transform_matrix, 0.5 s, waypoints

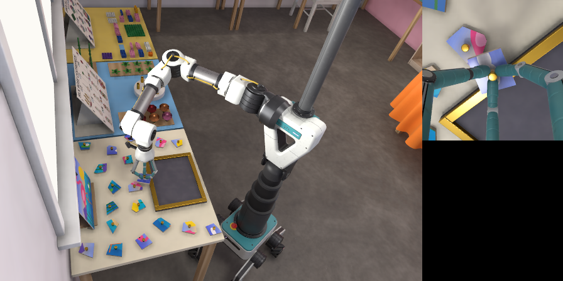R 452 -408 63, 0 0 -100, -99 17 0, 8, tips 0 -10 199, 9 5 199, -9 6 199. Base. Camera 1061 311 1328, -58 -39 -72, -67 72 16
matrix: -0.171 -0.985 -0.003 0.452 -0.985 0.171 -0.002 -0.408 0.003 0.003 -1.000 0.063; gripper: 0.008; thumb: 0.000 -0.010 0.199; index: 0.009 0.005 0.199; middle: -0.009 0.006 0.199
base: 0.000 0.000 0.000

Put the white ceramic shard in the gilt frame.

matrix: -0.896 -0.443 -0.005 0.444 -0.443 0.896 -0.001 -0.305 0.005 0.001 -1.000 0.063; gripper: 0.000; thumb: 0.000 -0.003 0.197; index: -0.001 -0.001 0.195; middle: 0.000 0.000 0.196
base: 0.000 0.001 0.000
